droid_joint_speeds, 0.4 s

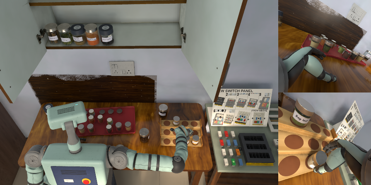R joints -26 84 20 94 70 -55 71, 386 -659 794, -1 0 -100, 70 -71 -1, 58, tips 12 4 105, 18 74 105, 3 74 106. L joints -21 11 -15 128 62 -35 34, 347 84 748, 24 -91 -34, -97 -26 0, 66, tips 13 0 104, 18 -78 106, 3 -78 105. Torso joints 166. Base. Camera -560 -409 2267, 68 5 -73, 4 -100 -4

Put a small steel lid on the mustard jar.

[-0.37, -0.02, 0.82, -0.02, 1.00, -0.05, -1.57, 0.28, 0.000, 0.000, 0.000, 0.000, 0.000, 0.000, 0.000, 0.000, 0.000, 0.00, 0.00, 0.00, 0.00, 0.00, 0.00, 0.00, 0.18, 0.000, 0.000, 0.000, 0.000, 0.000, 0.000, 0.000, 0.000, 0.000, 0.000, 0.000, 0.000, 0.000]
